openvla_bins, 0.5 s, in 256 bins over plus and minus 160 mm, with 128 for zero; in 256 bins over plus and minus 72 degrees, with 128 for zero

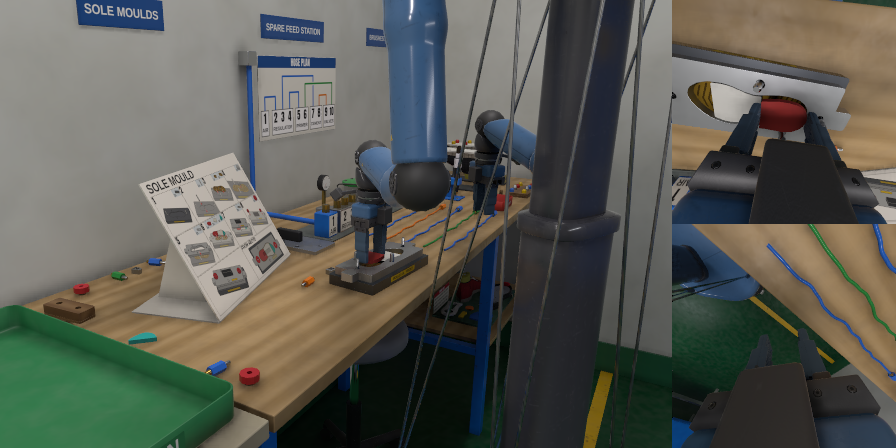R 399 -43 1528, 0 96 28, -36 -26 90, 38. L 80 67 1306, 0 96 27, -59 21 -78, 61. Base. Camera 477, 1 -96 -27

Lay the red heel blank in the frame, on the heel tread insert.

128 128 128 128 128 128 102 128 135 130 128 128 128 144 128 128 128
